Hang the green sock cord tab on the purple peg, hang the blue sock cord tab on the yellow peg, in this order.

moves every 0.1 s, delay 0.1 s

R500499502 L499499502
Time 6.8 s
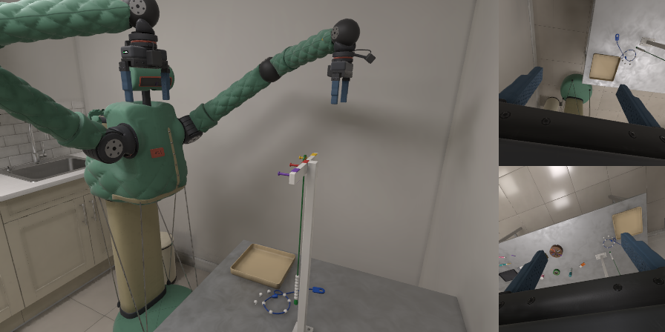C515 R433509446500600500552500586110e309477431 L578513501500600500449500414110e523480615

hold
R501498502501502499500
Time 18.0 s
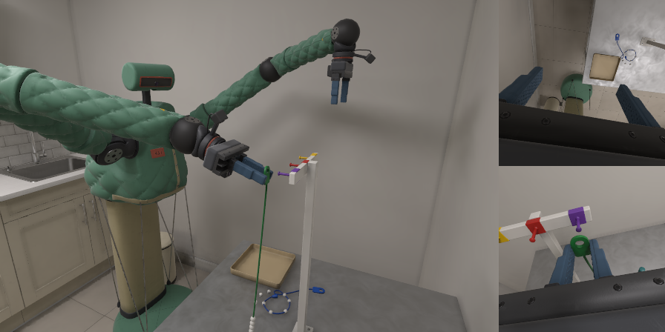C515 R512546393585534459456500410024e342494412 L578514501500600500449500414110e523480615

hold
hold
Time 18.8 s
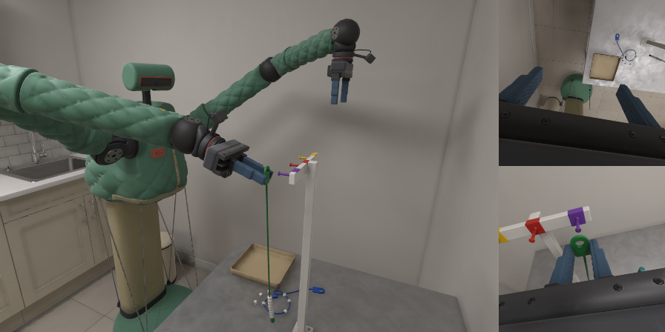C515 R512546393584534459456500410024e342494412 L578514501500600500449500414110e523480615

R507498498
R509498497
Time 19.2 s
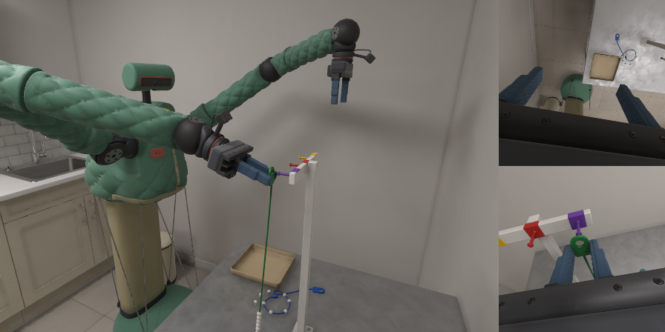C515 R515546391584534459456500410024e345493412 L578513501500600500449500414110e523480615

R507498498
R506497499
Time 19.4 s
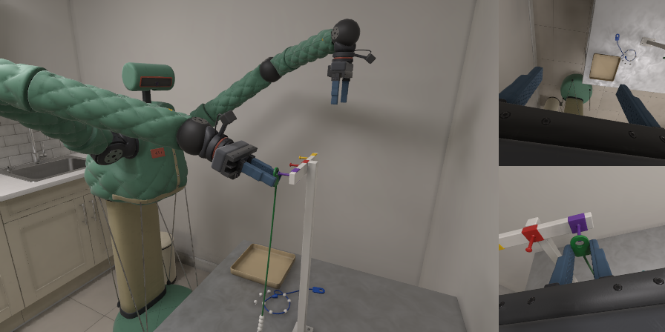C515 R517546390584534459456500410024e348492413 L578514501500600500449500414110e523480615

R505497498
R506497498
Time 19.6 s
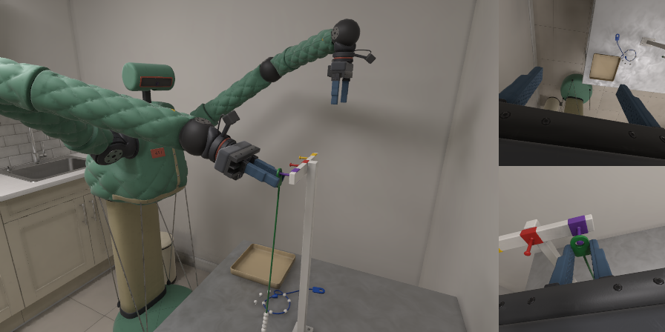C515 R519546390584534459456500410024e349492413 L578514501500600500449500414110e523480615

R505499499
R504500500
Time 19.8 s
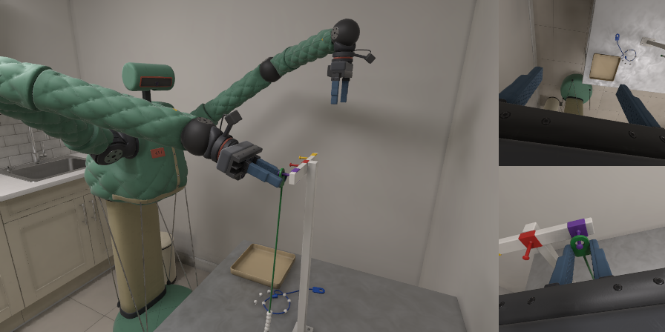C515 R520546389584534459456500410024e351492413 L578513501500600500449500414110e523480615

R502500501
R500500501
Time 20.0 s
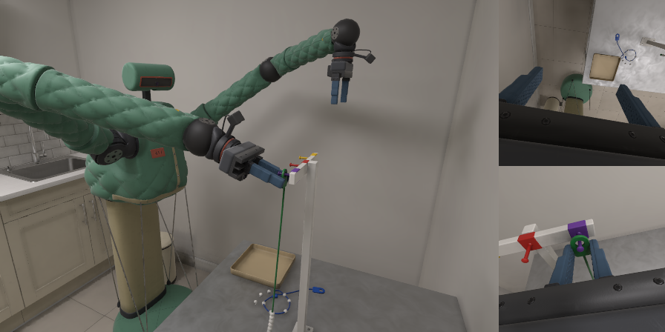C515 R521546388584534459456500410024e352492413 L578514501500600500449500414110e523480615

hold
hold
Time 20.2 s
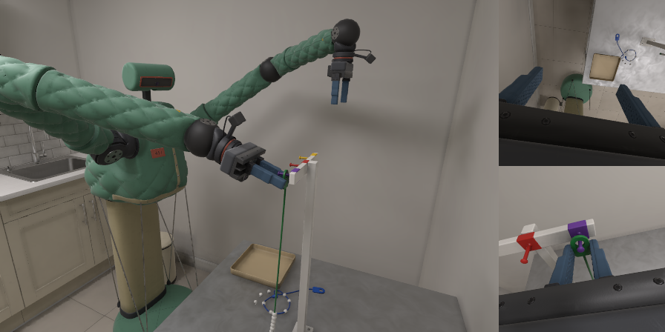C515 R521547388584534459456500410024e352492413 L578514501500600500449500414110e523480615

hold
hold
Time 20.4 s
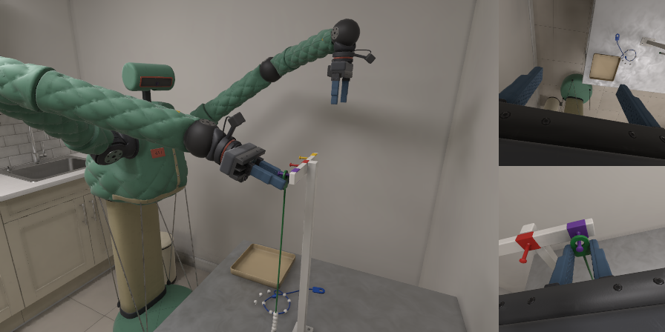C515 R521547388584534459456500410024e352492413 L578513501500600500449500414110e523480615

hold
hold
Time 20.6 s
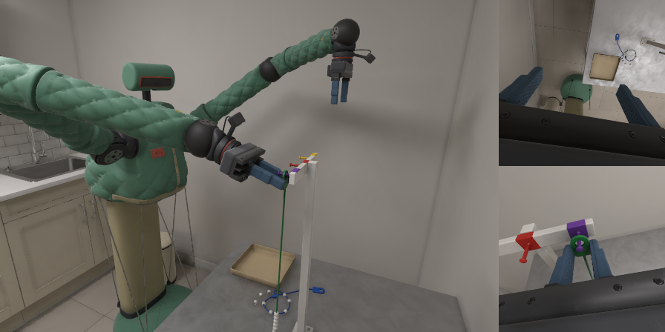C515 R521547388584534459456500410024e352492413 L578513501500600500449500414110e523480615

hold
hold
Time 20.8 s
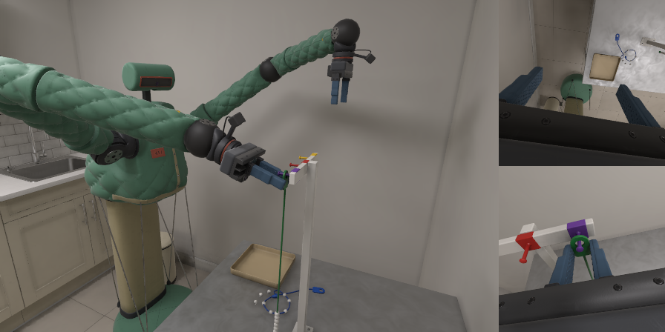C515 R521547388584534459456500410024e352492413 L578514501500600500449500414110e523480615

hold
hold
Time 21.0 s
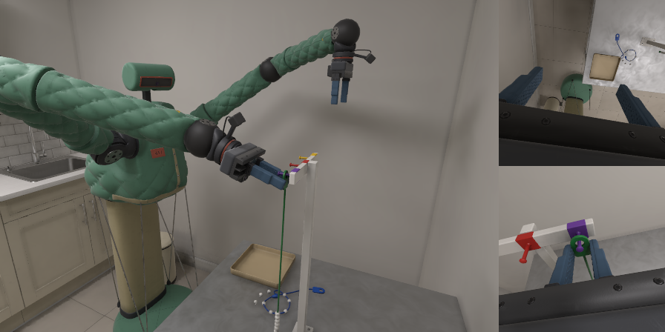C515 R521547388584534459456500410024e352492413 L578514501500600500449500414110e523480615

hold
hold
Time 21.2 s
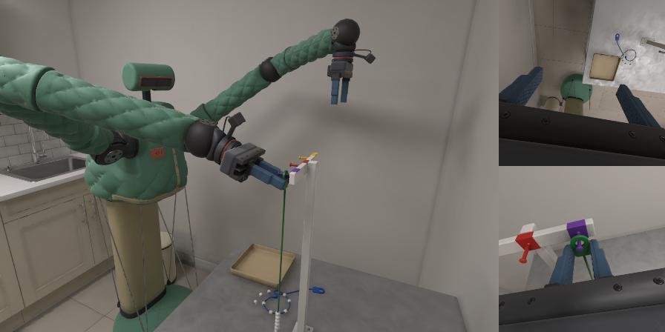C515 R521547388584534459456500410024e352492413 L578514501500600500449500414110e523480615

hold
hold
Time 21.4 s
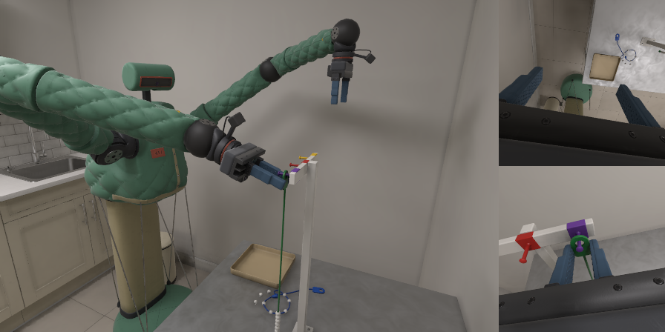C515 R521547388584534459456500410024e352492413 L578514501500600500449500414110e523480615

hold
R499498502500500500518
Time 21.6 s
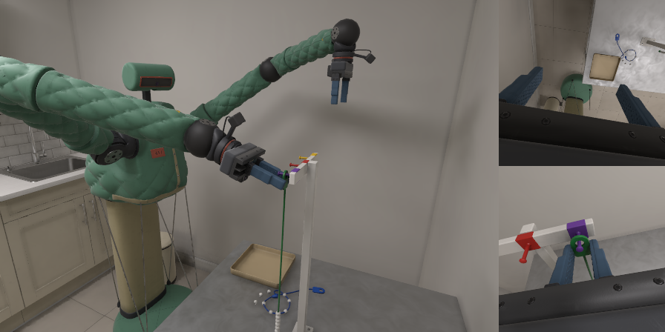C515 R521547388584534459456500410024e352492413 L578514501500600500449500414110e523480615

hold
hold
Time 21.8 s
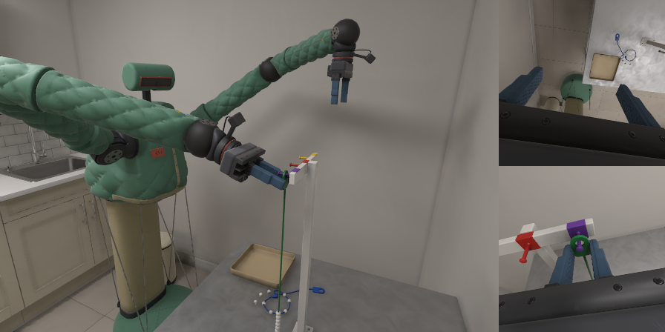C515 R521547388584534459456500410025e352492413 L578514501500600500449500414110e523480615

hold
hold
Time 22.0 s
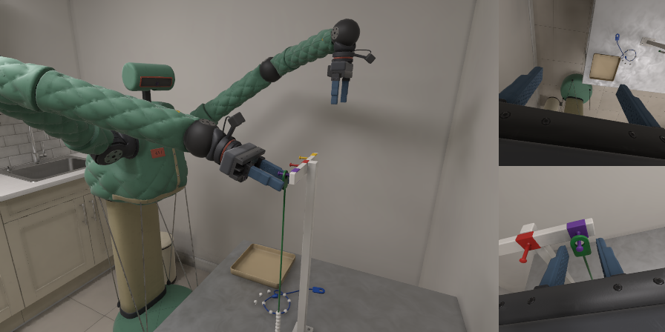C515 R521547388584534459456500410042e352492413 L578514501500600500449500414110e523480615

hold
R498498503e508506497
R494497505
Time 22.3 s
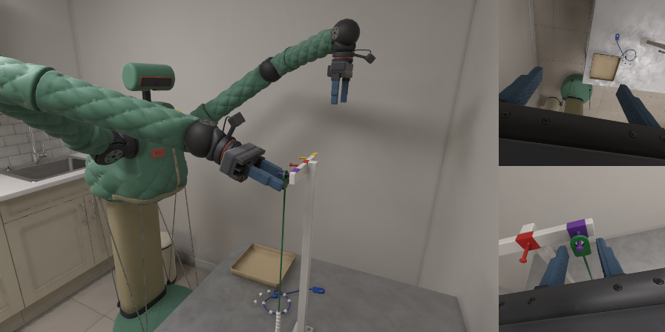C515 R521547388584534459456500410042e352492413 L578514501500600500449500414110e523480615

R487497508
R478496512
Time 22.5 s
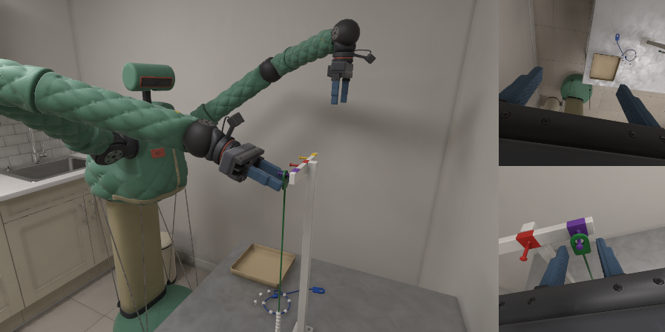C515 R520547389584534459456500410042e350493412 L578514501500600500449500414110e523480615

R467497510500500500540
R459496504500500500540e469511497
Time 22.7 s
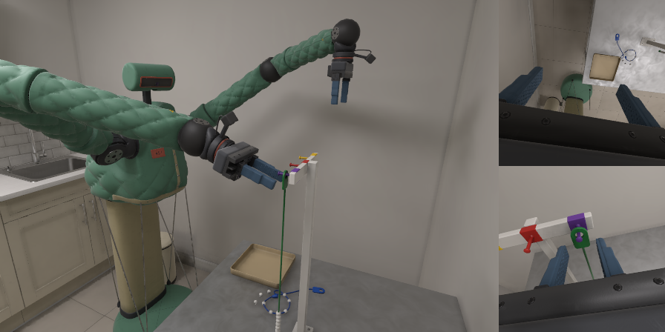C515 R516547391584534459456500410042e346493412 L578514501500600500449500414110e523480615

R455496495500500500540
R454497487500500500540
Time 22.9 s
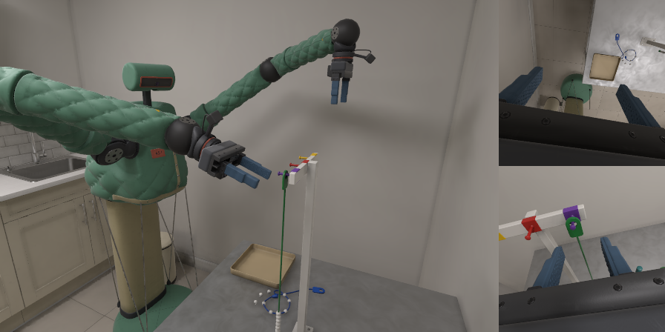C515 R507546391584534459456500410065e337496412 L578513501500600500449500414110e523479615

R456498483500500500526
R459497481e467513503
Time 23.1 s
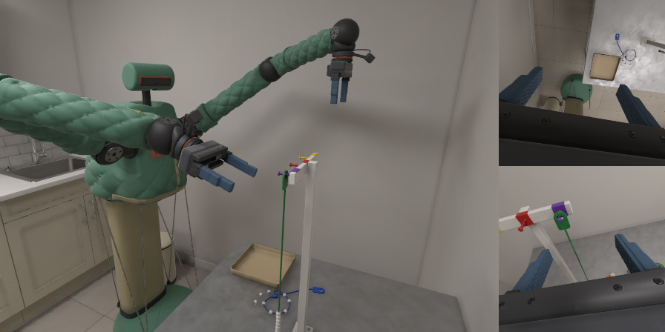C515 R497546388585534459456500410105e326499412 L577513501500600500449500414110e523479615

R467497485e476512502
R480497491
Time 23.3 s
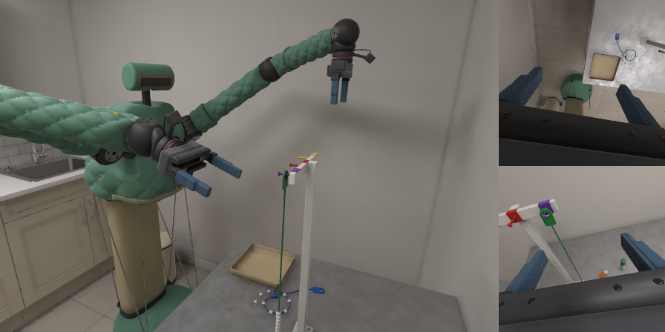C515 R488546384585534459456501410110e317502413 L578513501500600500449500414110e523480615

R491498497
R497498500 L501499503
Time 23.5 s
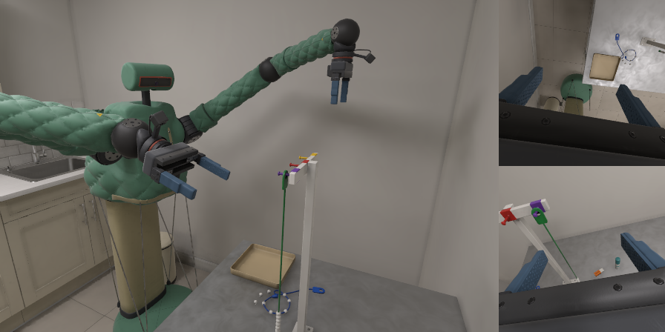C515 R484546381585534459456501410110e312504413 L578513501500600500449500414110e523480615

hold
hold
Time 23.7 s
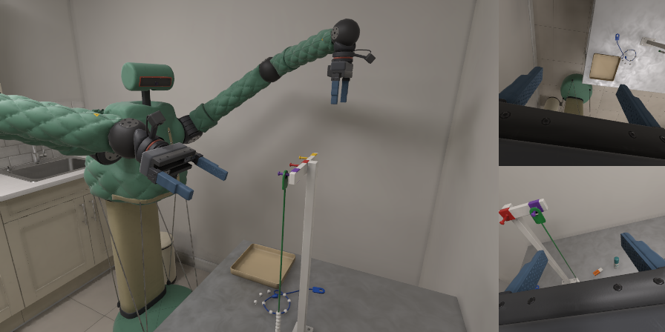C515 R483546381585534459456500410110e311505414 L578514501500600500449500414110e524480615

L498498502
L498499502500499500460
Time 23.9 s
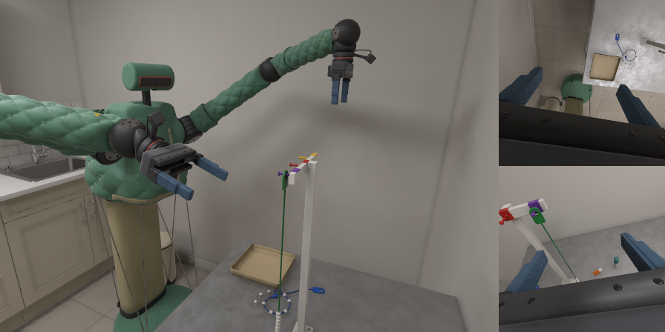C515 R483546381585534459456500410110e311504414 L578514501500600500449500414110e523480615

R498497502 L498501501500498500460
L498506499500494500460
